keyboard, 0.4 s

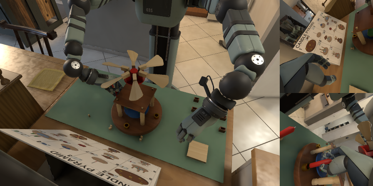R -115 542 478, 29 93 -22, 93 -23 28, 5, tips 12 32 104, 21 51 106, 5 47 104, -9 36 47. L 135 476 246, -1 100 1, 85 0 52, 29, tips 13 -19 105, 20 -60 105, 6 -60 105, -8 -34 55. Base. Camera 646, -2 75 66, 100 2 0

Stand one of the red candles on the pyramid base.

R> f3 s1 x5 L> d11 f18 s16 q2 x1
